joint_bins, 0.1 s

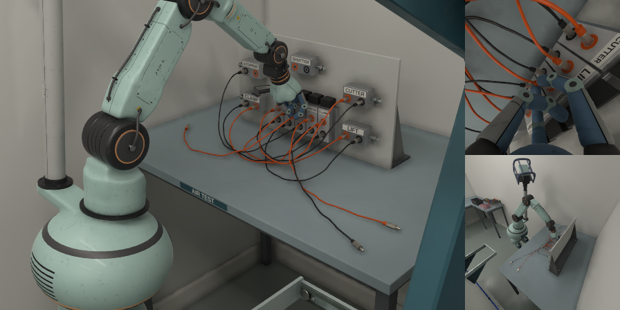R joints -2 25 96 3 23 -6, 607 23 112, 45 4 -89, 89 9 45, 19, tips 0 28 100, 9 -7 140, -9 -7 140. Torso joints 249. Base. Camera -644 -1115 778, 59 68 -43, 74 -67 -4

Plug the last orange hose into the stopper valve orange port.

128 127 130 128 129 128 3 128 128 128 128 128 128 128 128 128 128 128 128 128
